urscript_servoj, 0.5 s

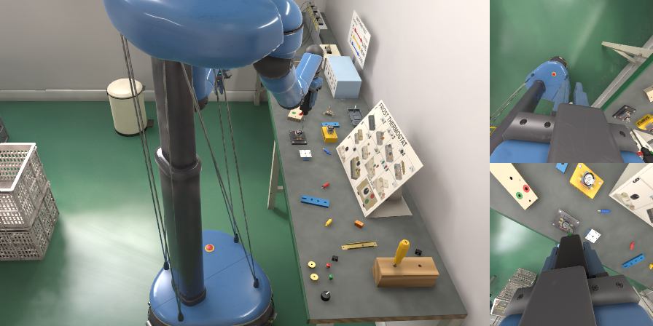R joints -33 37 61 0 -99 23, 560 90 220, 0 -1 -100, 17 -99 0, 46. L joints 40 -8 118 0 -110 34, 309 408 185, 0 0 -100, 96 -27 0, 13. Torso joints 834. Base. Camera -608 -1015 1246, 46 59 -66, 81 -58 4
servoj([-0.5681, 0.6528, 1.0690, -0.0026, -1.7261, 0.3991]) # right
rq_move(130) # right
servoj([0.6972, -0.1363, 2.0603, -0.0002, -1.9244, 0.5954]) # left
rq_move(219) # left
set_torso([0.834])
set_base([0.000, 0.000, 0.0000])

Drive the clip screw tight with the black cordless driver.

servoj([-0.5872, 0.6955, 0.9983, -0.0026, -1.6923, 0.3753]) # right
rq_move(157) # right
servoj([0.6994, -0.1358, 2.0591, 0.0010, -1.9242, 0.5937]) # left
set_base([0.000, 0.000, -0.0001])
